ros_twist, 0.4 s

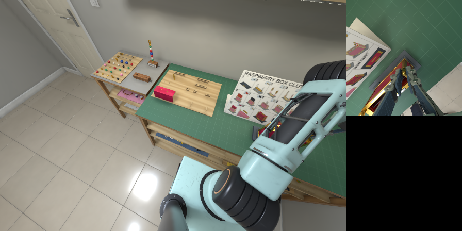R 490 -415 158, 1 0 -100, -51 -86 -1, 13. Base. Camera -18 162 721, 48 21 -85, 40 -91 0

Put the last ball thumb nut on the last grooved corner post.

twist: {linear: {x: 0.001, y: -0.001, z: 0.002}, angular: {x: 0.00, y: 0.00, z: -0.83}}
gripper: {position: 0.000}
cmd_vel: {linear: {x: 0.000, y: 0.000}, angular: {z: 0.000}}
